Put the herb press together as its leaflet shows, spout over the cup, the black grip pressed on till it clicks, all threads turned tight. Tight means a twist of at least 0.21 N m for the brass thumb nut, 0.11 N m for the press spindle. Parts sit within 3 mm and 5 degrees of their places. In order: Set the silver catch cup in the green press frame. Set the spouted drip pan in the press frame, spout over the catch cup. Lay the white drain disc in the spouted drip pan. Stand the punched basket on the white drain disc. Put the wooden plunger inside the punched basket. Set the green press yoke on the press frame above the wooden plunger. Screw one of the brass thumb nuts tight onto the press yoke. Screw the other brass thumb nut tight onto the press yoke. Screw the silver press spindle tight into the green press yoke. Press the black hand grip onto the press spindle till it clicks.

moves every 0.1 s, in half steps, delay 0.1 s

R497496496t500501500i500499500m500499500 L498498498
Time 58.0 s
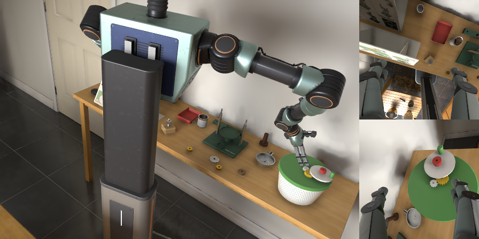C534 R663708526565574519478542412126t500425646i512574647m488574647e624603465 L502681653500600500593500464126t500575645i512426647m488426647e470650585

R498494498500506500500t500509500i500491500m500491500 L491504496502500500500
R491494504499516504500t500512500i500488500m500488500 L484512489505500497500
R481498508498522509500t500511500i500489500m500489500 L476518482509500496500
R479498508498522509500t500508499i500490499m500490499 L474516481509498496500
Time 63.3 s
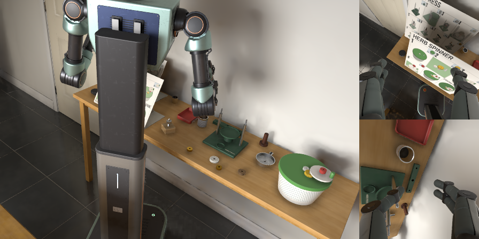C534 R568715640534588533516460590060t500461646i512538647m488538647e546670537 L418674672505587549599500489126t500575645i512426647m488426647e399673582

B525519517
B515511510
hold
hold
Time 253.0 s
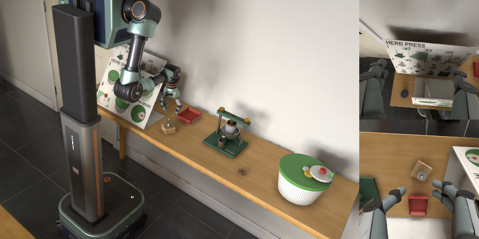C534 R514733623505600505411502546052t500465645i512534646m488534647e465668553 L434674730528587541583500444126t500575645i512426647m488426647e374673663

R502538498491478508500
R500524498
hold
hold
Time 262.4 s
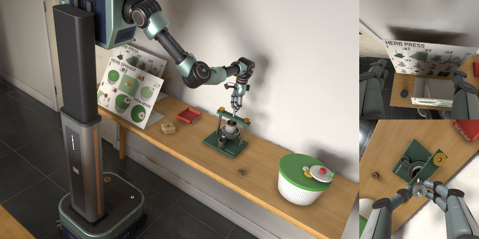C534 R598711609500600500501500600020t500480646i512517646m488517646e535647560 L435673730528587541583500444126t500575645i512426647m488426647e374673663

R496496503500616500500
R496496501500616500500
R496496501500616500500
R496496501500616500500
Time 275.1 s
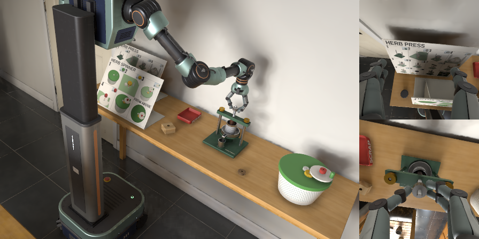C534 R598713610499600500595501470030t500476645i512522646m488523646e535648562 L435673730528587541583500444126t500575645i512426647m488426647e374673663

R498496498502384500500
R498496500502386500500
R498498498500384498500
R498498498500384498500
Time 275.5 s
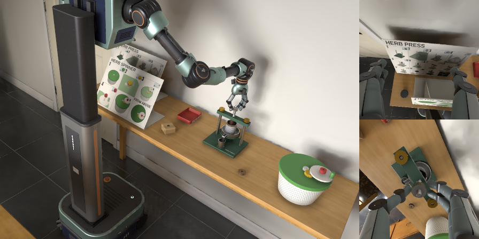C534 R598712610499600500591501541033t500474646i512524646m488525647e535647562 L435673730528587541583500444126t500575645i512426647m488426647e374673663

R498498498500384500500
R498496500500384500500
R496498501500384500500
R496498499500382500500
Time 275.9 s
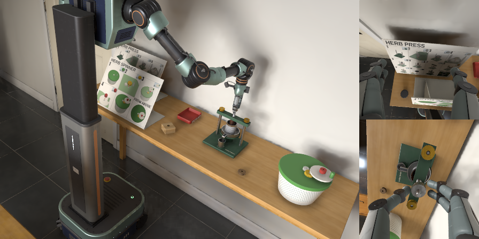C534 R598712610500600500521500598034t500474646i512525646m488525647e535648561 L435673730528587541583500444126t500575645i512426647m488426647e374673663

R496498499500382500500
R498496498500384498500
R498496498500384498500
R498496498500386500500
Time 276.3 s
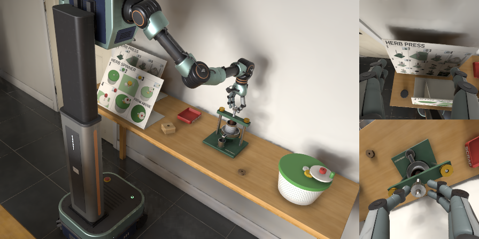C534 R598713610500600500440500580034t500474646i512525646m488525647e535648561 L435673730528587541583500444126t500575645i512426647m488426647e374673663

R498498500500386500500
R498498500500386500500
R496498501500384500500
R496496499500386500500
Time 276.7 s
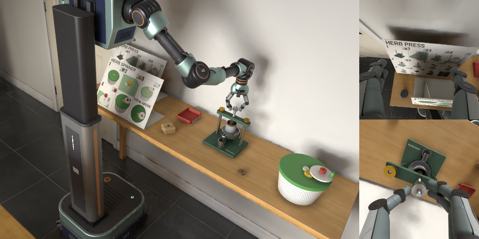C534 R598713610500600500402500519034t500474646i512525646m488525647e535648561 L435673730528587541583500444126t500575645i512426647m488426647e374673663

R498496498500418500500
R498498498500464500500
hold
hold
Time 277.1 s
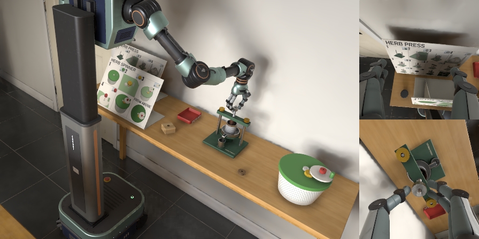C534 R598712610500600500412500453034t500474646i512525646m488525647e535647561 L435673730528587541583500444126t500575645i512426647m488426647e374673663

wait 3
R498498498
hold
hold
R498496498500504498500t500502500i500499500m500499500
R500496498500508498500t500505500i500496500m500495500
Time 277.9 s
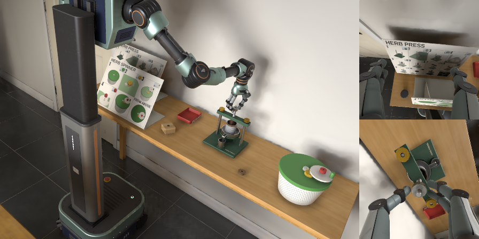C534 R598713609500600500412500453034t500474646i512525646m488525647e535648561 L435673730528587541583500444126t500575645i512426647m488426647e374673663

R500498498500508500500t500505500
R498498500500508500500t500505500i500496500m500495500
R498498500500510500500t500503500i500496500m500495500
R498496498500518500500t500500499i500496500m500495500
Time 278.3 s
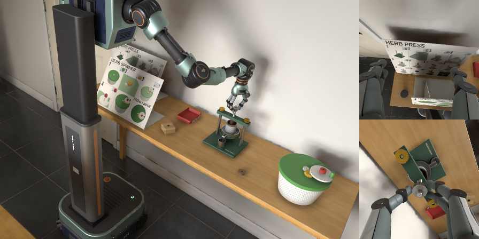C534 R598713609500600500409500459025t500479646i512521646m488520647e535648561 L435673730528587541583500444126t500575645i512426647m488426647e374673663

R498496498500552500500t500501499i500501500m500499500
R498498498500590500500t500512496i500493498m500492497
R498498500500614498500t500524490i500485494m500484493
R498498500500618500500t500530485i500478491m500477490
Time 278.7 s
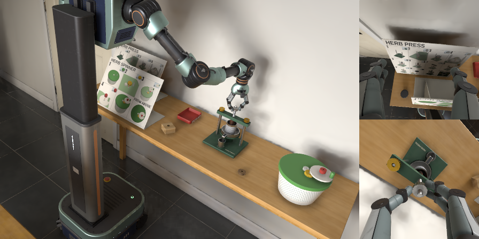C534 R598713609500600500400500494023t500479645i512520646m488520647e535647562 L435673730528587541583500444126t500575645i512426647m488426647e374673663

R496498499500618500500
R496498501500622500500t500528486i500478491
R496496501500622500500
R496496503500622500500
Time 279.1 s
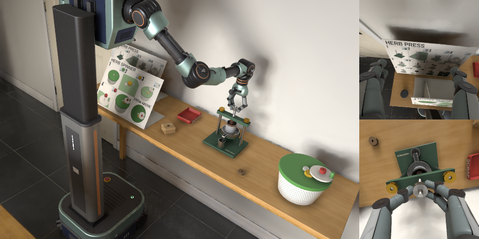C534 R599713609500600499430500571020t500482645i512519646m488518646e535648562 L435673730528587541583500444126t500575645i512426647m488426647e374673663

R496498503500618498500
R498496502500620498500
R498496502500622500500
R499498504500622500500
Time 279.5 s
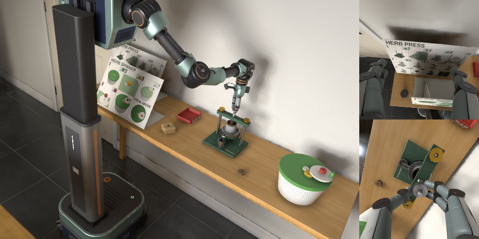C534 R598713609499600499522501598019t500482645i512519646m488518646e535648562 L434673730528587541583500444126t500575645i512426647m488426647e374673663

R501498504500622498500
R500496502500620498500
R502498502502616498500
R502498502502616500500
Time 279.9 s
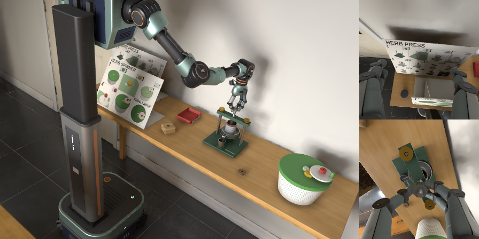C534 R598713609499600499589501546019t500481645i512518646m488518646e535648562 L434673730528587541583500444126t500575645i512426647m488426647e374673663

R502496502500616500500
R502498502500614500500
R502498500500614498500
R502496500500614498500
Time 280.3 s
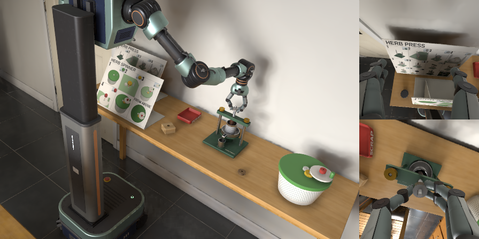C534 R598713609499600500594501465019t500481645i512518646m488518646e535648562 L434673730528587541583500444126t500575645i512426647m488426647e374673663

R504498499500616500500
R504498497500616500500
R502498498500614498500
R502498498500616498500
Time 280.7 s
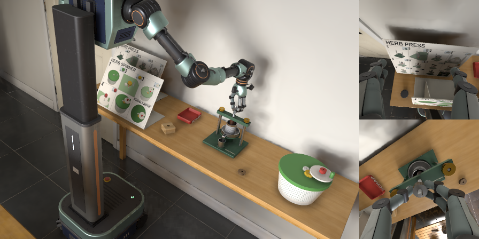C534 R598714610499600501537501407019t500481645i512518646m488518646e535648562 L434674730528587541583500444126t500575645i512426647m488426647e374673663

R502498498500616500500
R501498496500616500500
R499498496500598500500
R499496496500554500500
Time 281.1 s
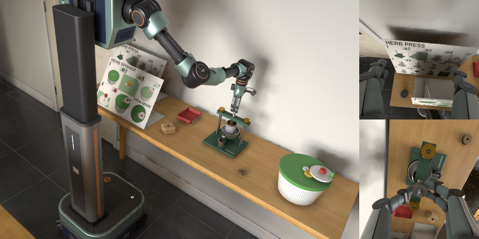C534 R598714610500600501464501407019t500482645i512518646m488518646e535648562 L435673730528587541583500444126t500575645i512426647m488426647e374673663

hold
hold
R497496496500496498500t500524489i500482493m500482493
R497496496500492498500t500510496i500492497m500492497
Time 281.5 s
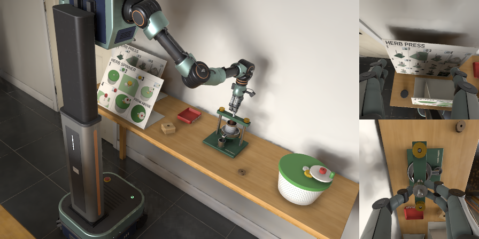C534 R598714610500600501443500418019t500481645i512518646m488518646e535648562 L435674730528587541583500444126t500575645i512426647m488426647e374673663

R499496496500490500500t500499500i500501500m500501500
R499498496500482500500t500498500i500502500m500502500
R500498498500446500500t500498500i500503500m500503500
R498498498500408500500t500497500i500504500m500504500
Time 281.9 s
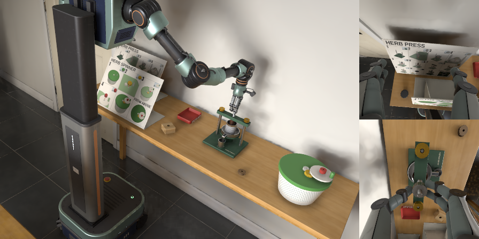C534 R598714610500600501450501414024t500479645i512520646m488520646e535648561 L434673730528587541583500444126t500575645i512426647m488426647e374673663

R498498498500388500500i500503500
R498498498500384500500t500498500
R496496501500384500500
R496496501500384500500
